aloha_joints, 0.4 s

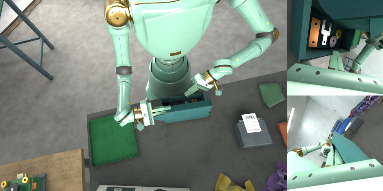R joints 23 9 5 92 135 -112 9, 470 -115 154, 5 100 0, 70 -4 -72, 2. L joints 43 40 -64 122 72 -56 82, 385 3 74, 16 -76 -64, -5 -65 76, 0. Torso joints 295. Base. Camera 737 -169 941, -42 -5 -91, 18 97 -14
[0.751, 0.695, -1.124, 2.123, 1.261, -0.975, 1.432, 0.00, 0.396, 0.162, 0.090, 1.605, 2.359, -1.959, 0.156, 0.02, 0.295, 0.000, 0.000, 0.000]

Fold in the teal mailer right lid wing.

[0.749, 0.684, -1.136, 2.100, 1.258, -0.985, 1.429, 0.00, 0.374, 0.275, -0.009, 1.683, 2.373, -1.782, 0.647, 0.15, 0.294, 0.000, 0.000, 0.000]
